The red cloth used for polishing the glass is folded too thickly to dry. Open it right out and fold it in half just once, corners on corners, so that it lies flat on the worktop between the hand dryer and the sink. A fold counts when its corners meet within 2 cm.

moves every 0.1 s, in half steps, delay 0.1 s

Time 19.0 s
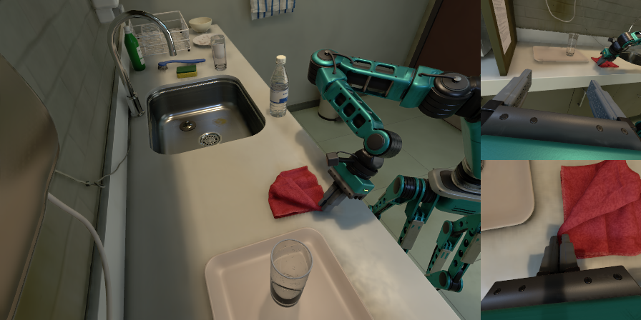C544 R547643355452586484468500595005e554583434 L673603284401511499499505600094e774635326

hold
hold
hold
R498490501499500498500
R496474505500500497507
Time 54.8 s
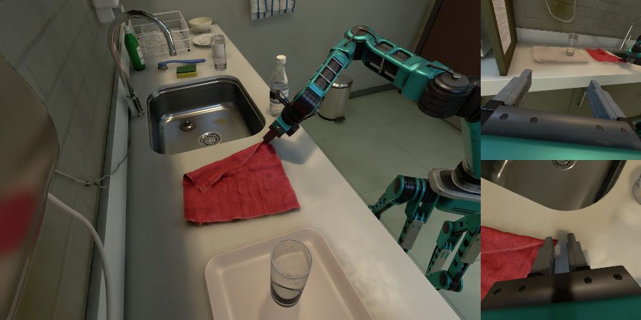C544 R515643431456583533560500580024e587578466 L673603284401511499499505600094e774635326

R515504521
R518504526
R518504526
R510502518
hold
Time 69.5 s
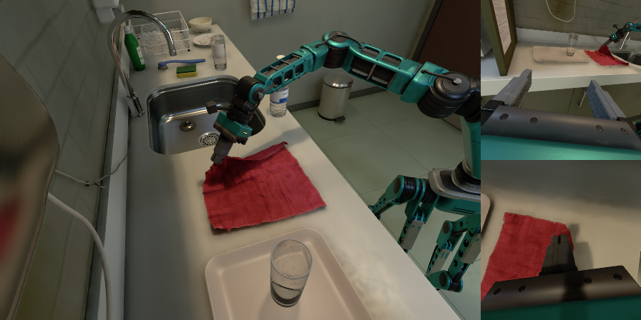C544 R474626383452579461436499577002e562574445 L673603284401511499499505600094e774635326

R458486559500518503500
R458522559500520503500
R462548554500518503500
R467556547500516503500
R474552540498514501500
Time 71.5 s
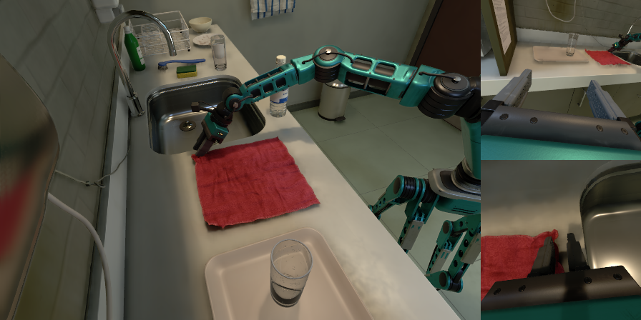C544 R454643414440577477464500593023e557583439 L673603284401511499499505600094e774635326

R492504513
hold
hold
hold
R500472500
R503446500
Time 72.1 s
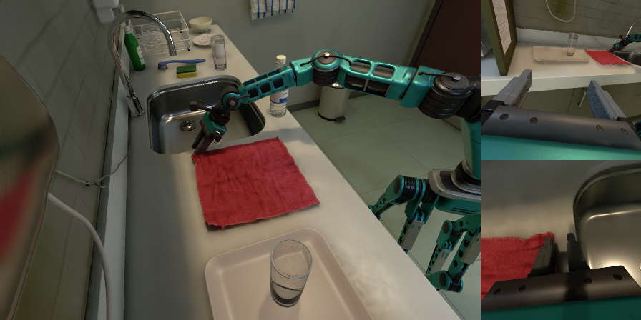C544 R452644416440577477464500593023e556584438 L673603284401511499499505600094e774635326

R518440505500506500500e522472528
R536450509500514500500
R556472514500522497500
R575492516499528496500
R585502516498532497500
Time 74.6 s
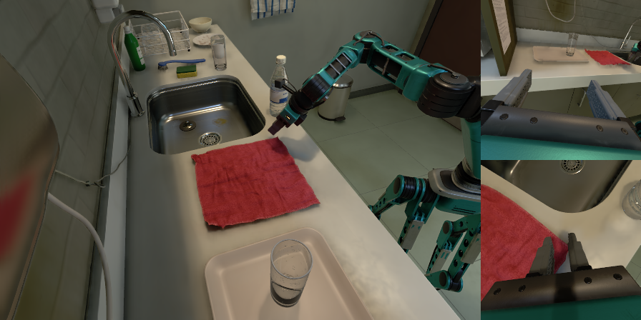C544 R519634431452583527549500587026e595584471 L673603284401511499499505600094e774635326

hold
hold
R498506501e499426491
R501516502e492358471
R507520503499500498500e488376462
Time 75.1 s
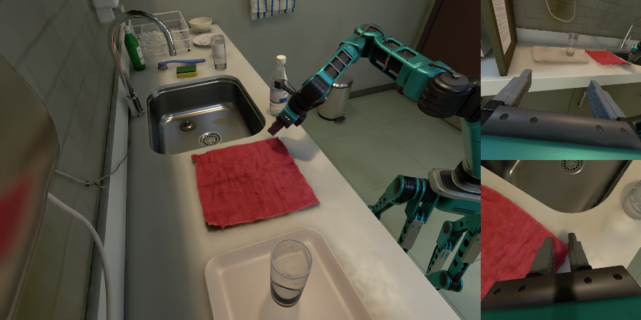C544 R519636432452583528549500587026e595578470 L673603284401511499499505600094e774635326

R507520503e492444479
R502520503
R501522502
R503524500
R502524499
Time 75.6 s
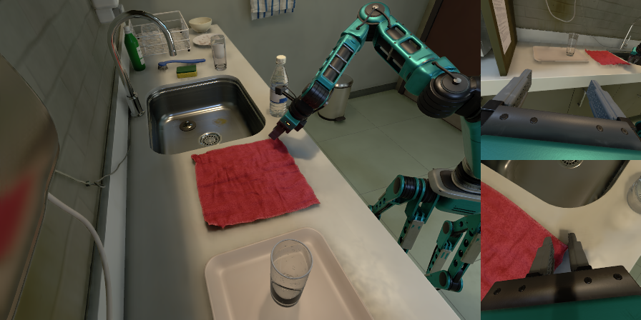C544 R520642432452584527549500587026e592563465 L673603284401511499499505600094e774635326

R500524500
R498514501
R500504500
hold
hold
R500502500499500498497
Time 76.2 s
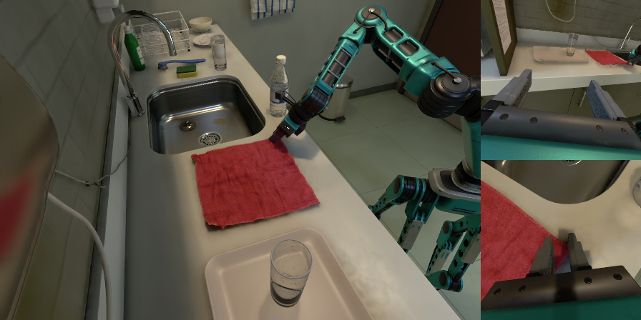C544 R520645432452584527549500587026e591565465 L673603284401511499499505600094e774635326

hold
R500502500500500500497
R500502500500500500497
hold
R500502500500500500497
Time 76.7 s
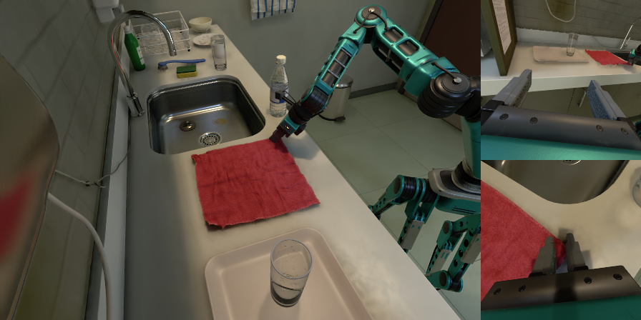C544 R520645432452584527549500587021e591565465 L673603284401511499499505600094e774635326

hold
R502502499500500500497
hold
R500502500499500498497
hold
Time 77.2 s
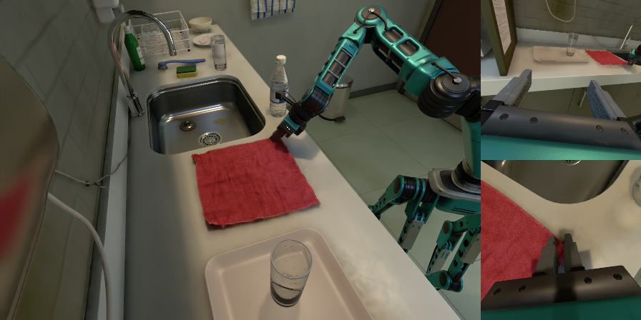C544 R520645432452584527549500587012e591565465 L673603284401511499499505600094e774635326

R500502500500500500497
hold
R500502500500500500497
hold
R499502498500500500497
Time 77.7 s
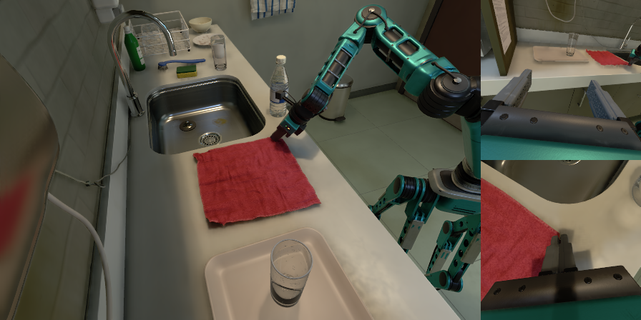C544 R520645432452584527550500587003e591565465 L673603284401511499499505600094e774635326

hold
hold
R499494496499498498507
R498478487
R497466482500500500500
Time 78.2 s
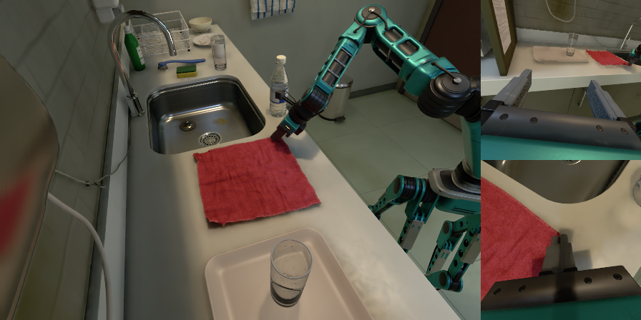C544 R520644431453584526549500587002e591564465 L673603284401511499499505600094e774635326

R499462481
R499470484
hold
R499498498
hold
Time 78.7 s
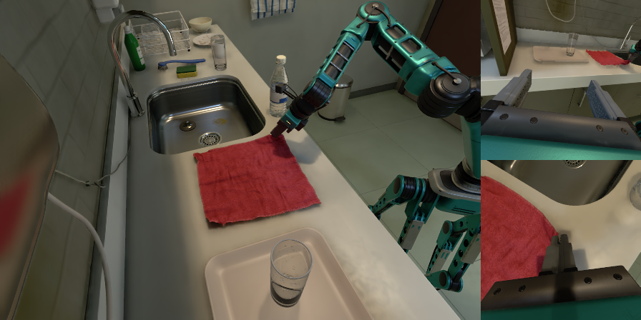C544 R520637428453584527549500587003e591562464 L673603284401511499499505600094e774635326

hold
R499480484500486500500
R498460465500474500500
R498452455500468500500e515502507
R497452453500466500500e510528515
R497454453500464500500e508528514
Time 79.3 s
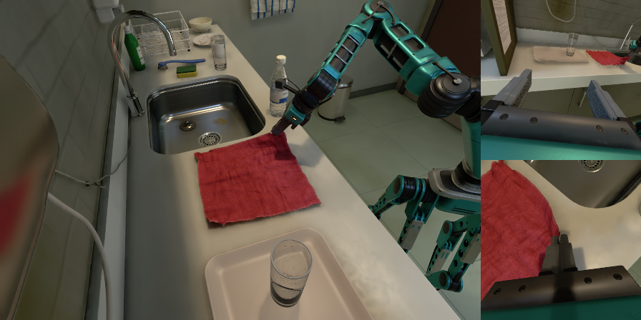C544 R519629420448584517532500595003e593561464 L673603283401511499499505600094e774635326

R500456451500464500500e502516506
R504460446500466500500e495524506
R507464444499466498500e483548507
R508468441499466498500e475550503
R509474440500466500500e475528496
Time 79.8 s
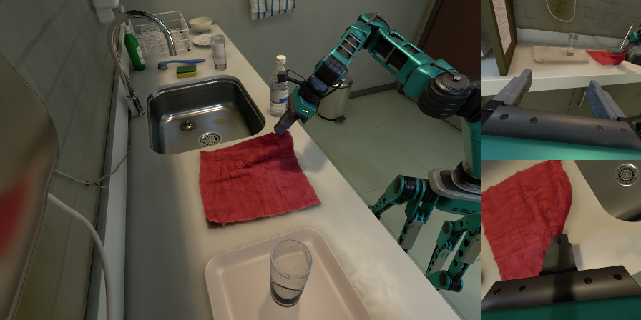C544 R520618407446584501502500600003e592570467 L673603283401511499499505600094e774635326

R511482439500464500500
R514488439499464498500
R515500441499466498500
R518512441500466500500
R519522443500466500500
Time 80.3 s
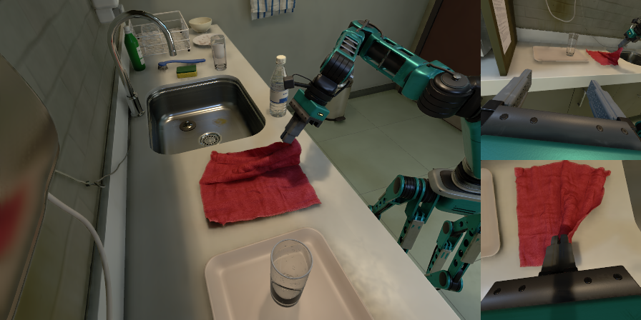C544 R524615389450585482466500594003e586574465 L673603284401511499499505600094e774635326

R523530445502466499500
R522536448502466499500
R521538449500464500500
R523540452499464498500e481518491
R522542458499468498500e482512488
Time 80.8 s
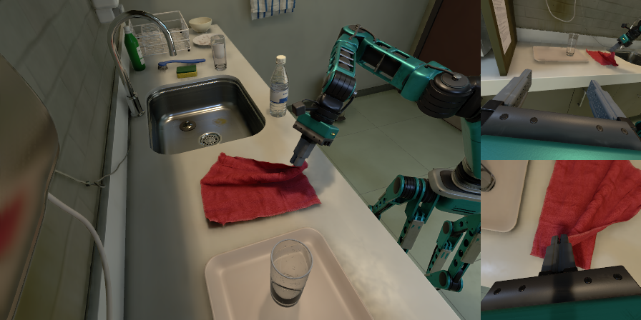C544 R530624375459585467437499578003e580576462 L673603284401511499499505600094e774635326

R520546459500468500500e481498487
R521546463500468500500
R520544466500470500500
R517538471500474500500
R510522483500484500500
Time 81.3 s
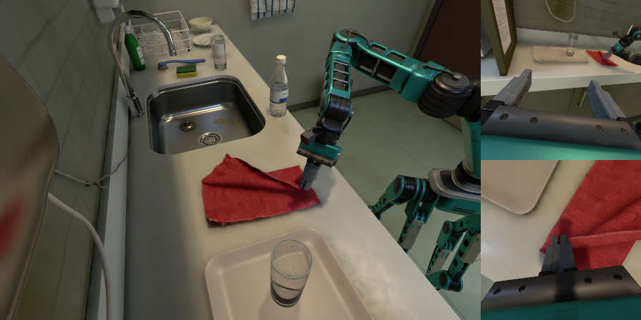C544 R535636364470585457417500556003e574577458 L673603284401511499499505600094e774635326

hold
hold
hold
hold
R507512493500496500500
R515524487499494498500
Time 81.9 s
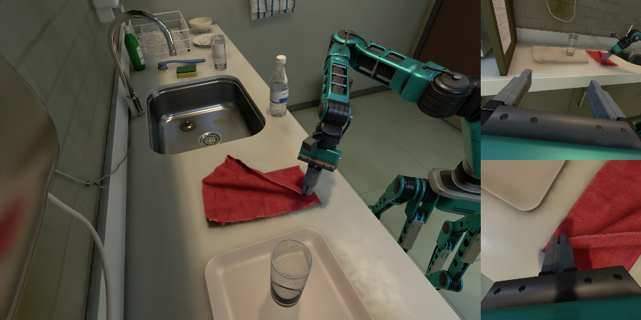C544 R536638363472585455415500552003e573578457 L673603284401511499499505600094e774635326

R516530484500494497500
R515526487502494499521
R509516491
R503504498
hold
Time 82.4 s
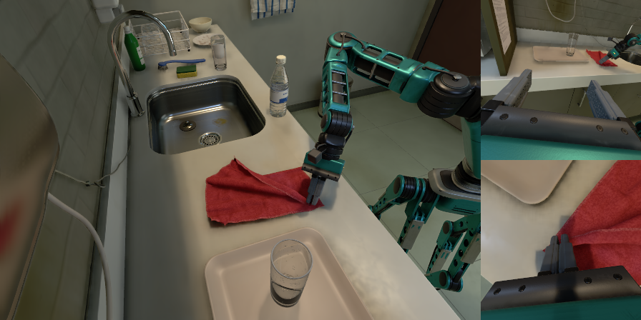C544 R540644360475585454412500548009e570578454 L673603284401511499499505600094e774635326

hold
R500500500
R502500499
R514500492
R529502485
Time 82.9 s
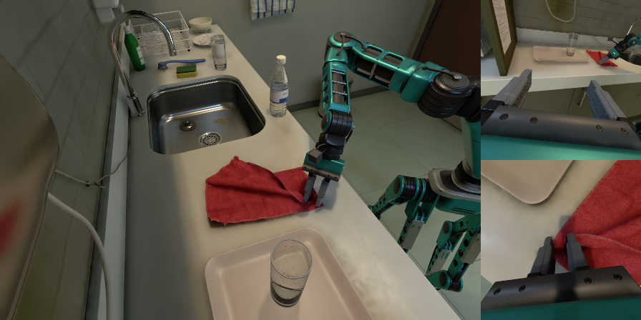C544 R540644359475585454412500548024e570578454 L673603284401511499499505600094e774635326

R533502481
R530502484502500499500
R518502490
R507500495
hold
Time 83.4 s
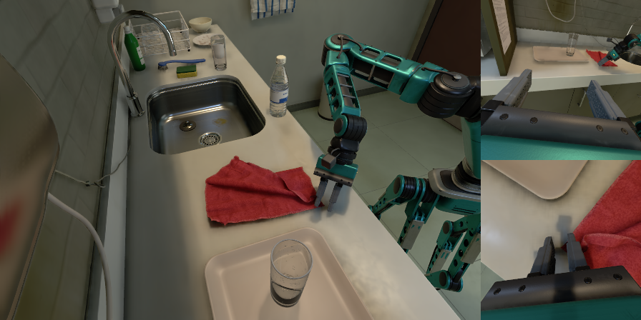C544 R547644356475586455412500548024e567579452 L673603284401511499499505600094e774635326

hold
hold
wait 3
R500470500e507504510
R495442503e514504517
R478442518498508501500
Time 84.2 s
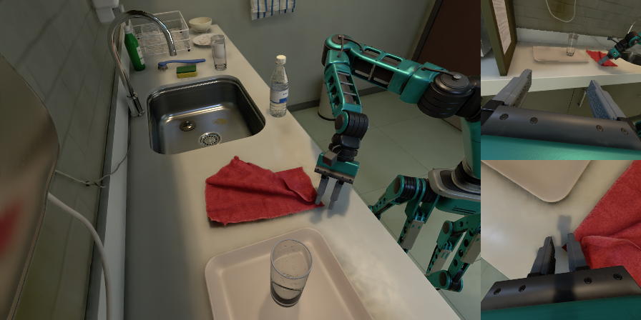C544 R547640356475586455412500548024e568579452 L673603284401511499499505600094e774635326

R458456534498518501500
R438476548498526501500
R426494559500530503500
R421504562498534504500e524500517
R420504563498534504503e519502513
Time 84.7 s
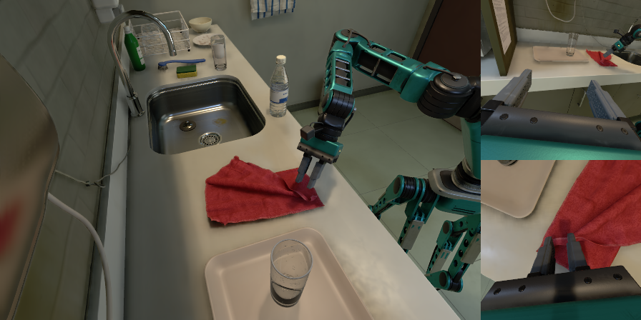C544 R534632366467585459422500563024e575578458 L673603284401511499499505600094e774635326

R420502563498534504500e513500508
R421502562498534504500e507504507
R421504562498534504500
R420504563498532504500
R421504562500532503500
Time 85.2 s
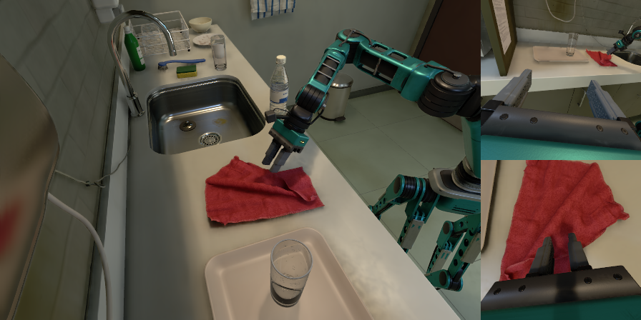C544 R510633385451583472449500586027e578579461 L673603284401511499499505600094e774635327

R424502563500534503500
R421502562498534504500e485508489
R423502561498532504500e485508489
R436502552498528504500e485506489
R451500539500522503500e485504489
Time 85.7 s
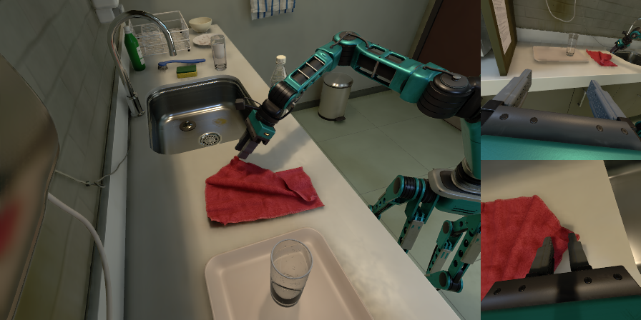C544 R489634402443581487478500597027e575579459 L673603284401511499499505600094e774635326

R473500521
R490500507501504502500
hold
hold
R506522501
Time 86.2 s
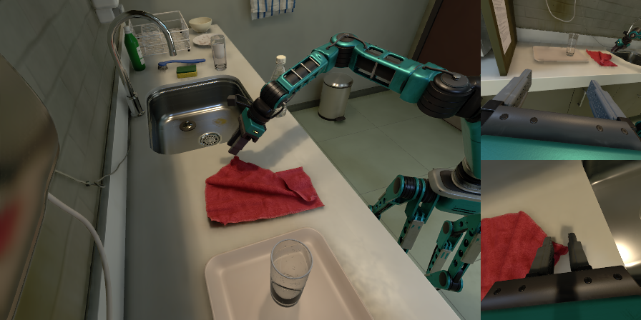C544 R484634406441580491485500599027e573580457 L673603284401511499499505600094e774635326

R507544503
R504542502
R501532502
R501526502
R501524502
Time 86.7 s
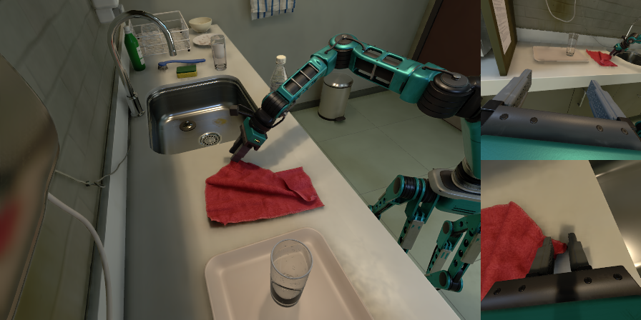C544 R485643406441580491485500599027e572581457 L673603284401511499499505600094e774635326

R500514500
hold
R500504500500500500497
hold
hold
R500504500502500499497
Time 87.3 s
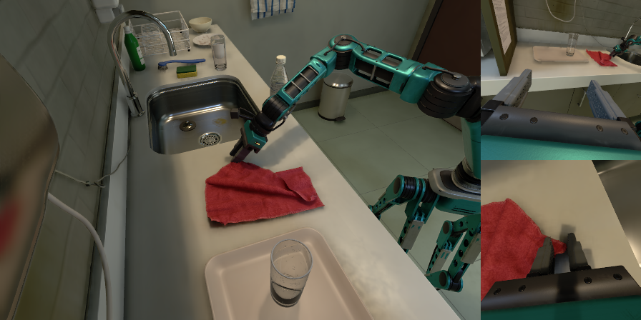C544 R485645406440580491485501599024e572581457 L673603284401511499499505600094e774635326

R501504502502500499497
R500504503502500499497
R500504503502500499497
R500504503502500499497
R501504502502500499497
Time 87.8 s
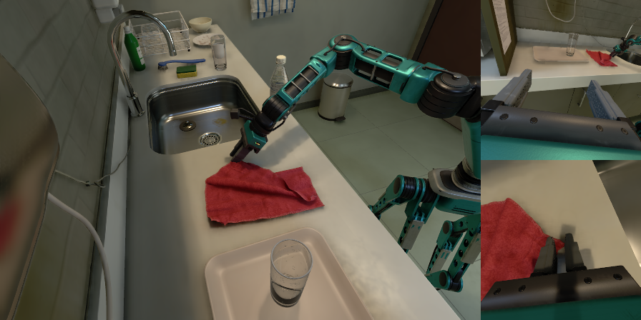C544 R485645406441580491485500599017e572581457 L673603284401511499499505600094e774635326

R500504503502500499497
R500504503502500499497
R500504503502500499497
R501504502500500500497
hold
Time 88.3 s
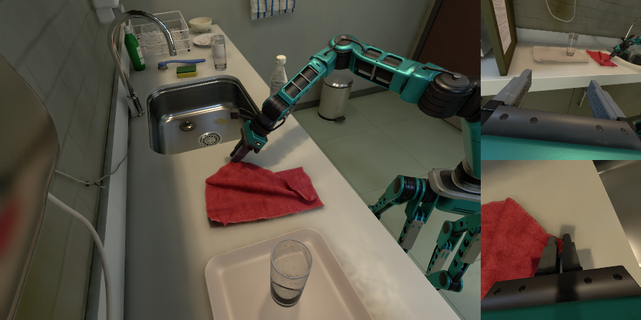C544 R485645406441580491485500599011e572581457 L673603284401511499499505600094e774635326

R500504503502500499497
hold
R498504501502500499497
hold
R500500500
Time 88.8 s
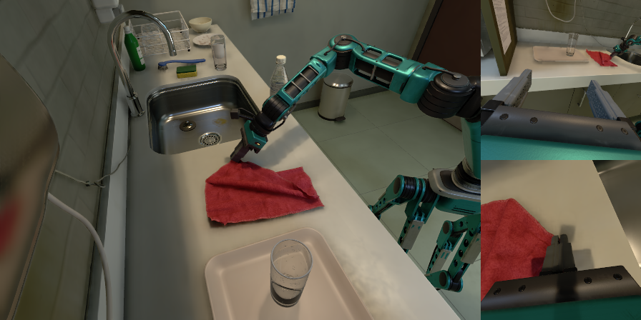C544 R485645406441580491485500599002e572581457 L673603284401511499499505600094e774635326

R499486496500500500507
R499468491e500502500
R499462491
R499466491
R498480494
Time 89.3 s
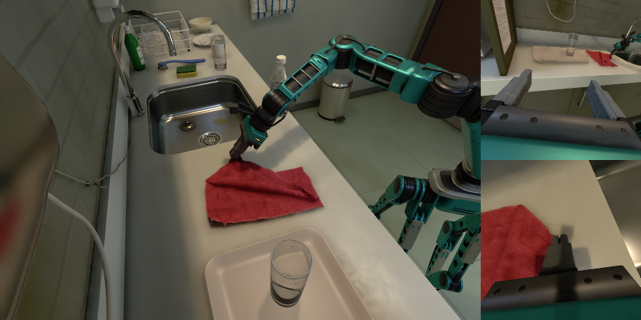C544 R485640405441580491485500599002e572581457 L673603284401511499499505600094e774635326

hold
hold
hold
R497476485499504498500
R493452469499508498500
R491442455502508499500
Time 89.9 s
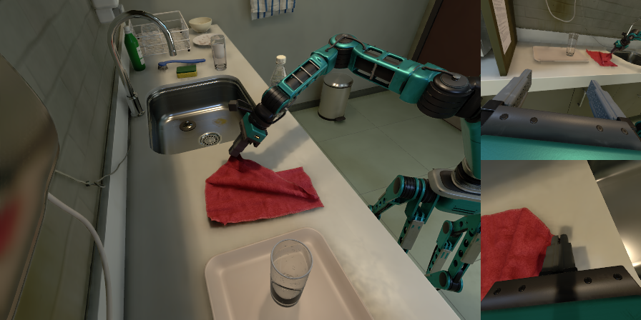C544 R485637404441580491485500599002e571580456 L673603284401511499499505600094e774635326

R489442449501510502500
R488450440500510500500
R485460433500510500500e453514447
R483468427500512503500
R481476423500512503500
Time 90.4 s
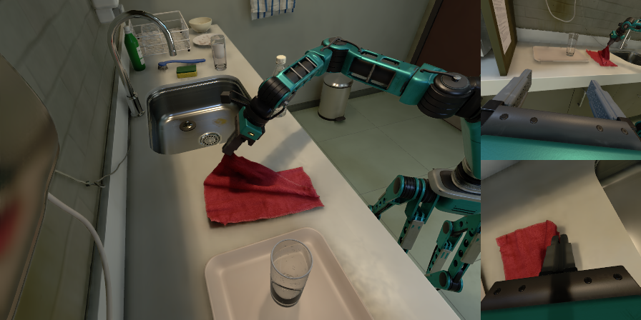C544 R481621388441581497495500600002e561580445 L673603284401511499499505600094e774635326

R482490422501510502500
R484504421500510503500
R483518424500510503500
R484526428500510503500
R485534433500510503500
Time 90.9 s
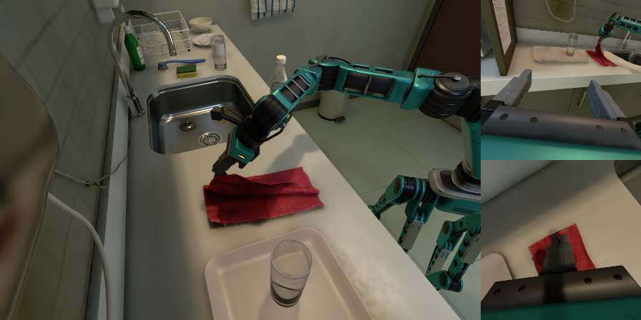C544 R477619367440580503505500600002e550585426 L673603284401511499499505600094e774635326

R488540440501510502500
R489544449501508502500
R490546461500506503500
R493544469500506503500
R493540473501506502500
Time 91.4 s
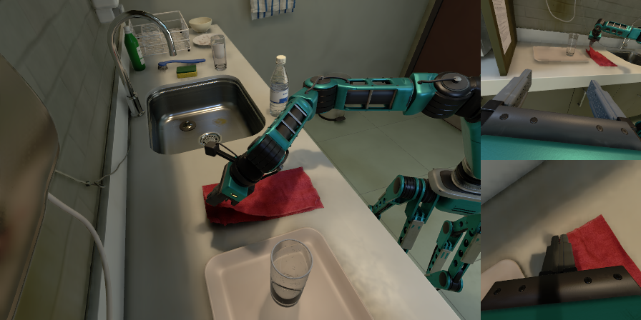C544 R473629352439579508513500599002e546591409 L673603283401511499499505600094e774635326

R496524483500504500500
hold
hold
hold
hold
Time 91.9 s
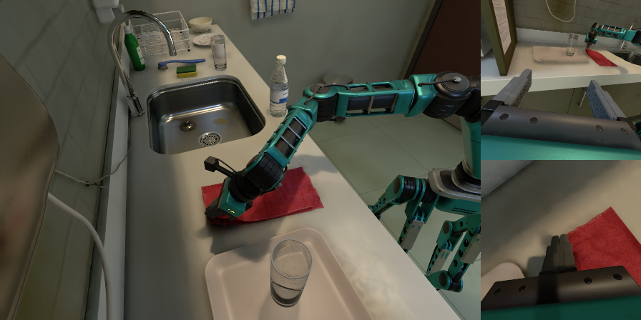C544 R472636347439578510517500599002e546593404 L673603284401511499499505600094e774635326

hold
R498518494501502502500
R497538485501504502500
R496540481501504502500
R497528482498504501522
R499516488
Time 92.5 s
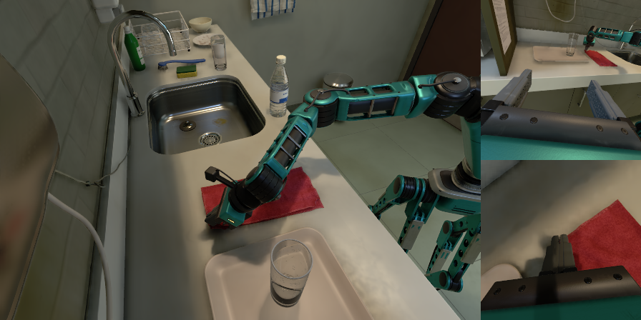C544 R471642345438578512519499598002e546595400 L672603283401511499499505600094e774635326

R499506496500500500500
hold
hold
hold
R499500498
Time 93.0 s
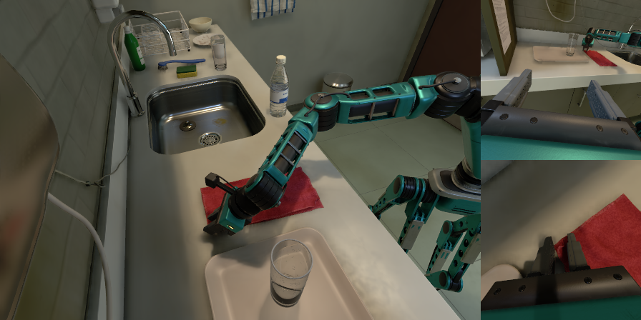C544 R471644343438578512520500598024e546596398 L673603284401511499499505600094e774635326

R498500490
R495500479
R494500475501500502500
R494500477
R496500488
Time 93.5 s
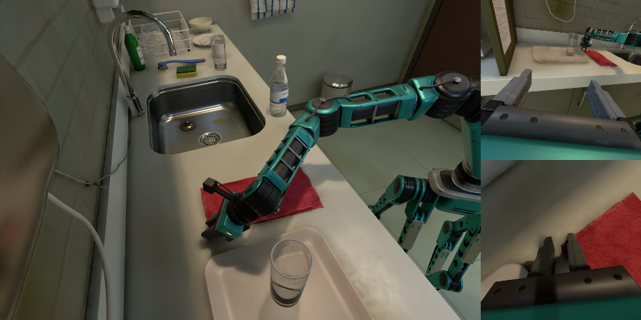C544 R470644339438577513520500598024e546597394 L673603284401511499499505600094e774635326

R499500496
hold
hold
R500470500
R501442502
R513440505500494500500
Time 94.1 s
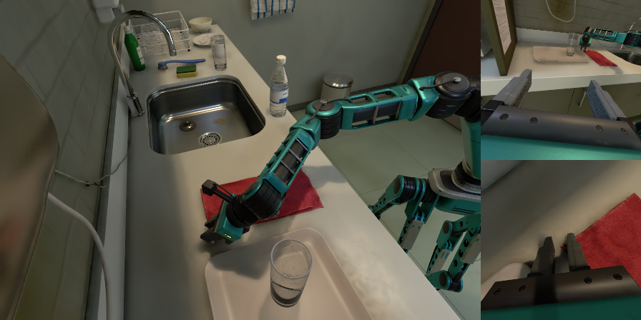C544 R470642338438577513520500598024e546597392 L673603283401511499499505600094e774635326

R530456508500484497496
R545476515500476497500
R558494520502468496493
R564502521502466496500
R567506522502466496500
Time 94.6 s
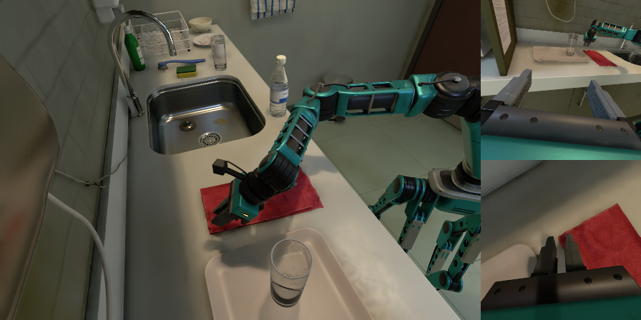C544 R480632341437578502502499600017e546592406 L673603284401511499499505600094e774635326

R569506522501464494500
R569506522501464494495
R567506522501464494500e523476567
R565508520503464493500
R565506520502464496500
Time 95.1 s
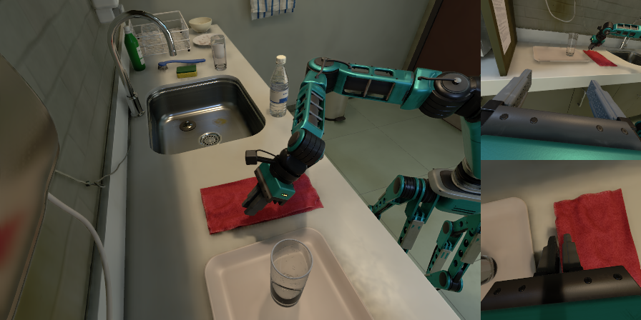C544 R496633347442580485473498596012e551584427 L673603284401511499499505600094e774635326

R567506522502464496497
R567504522501466494500
R567504522501466494500
R567504522504464495500
R567506522504464495500
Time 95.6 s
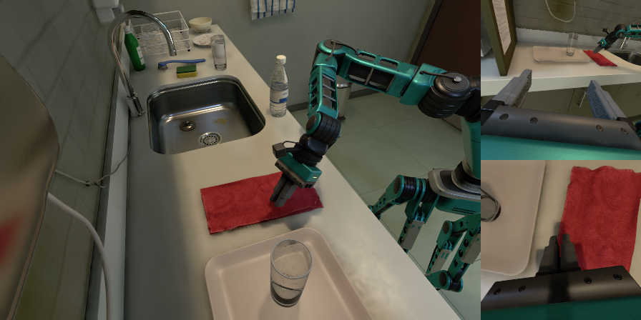C544 R516634353454582467440498580008e559578442 L673603284401511499499505600094e774635326

R565506520501466494500
R565504520501466494492e538492540
R560502519502468496500
R550502516500472497500
R530502508500484497500
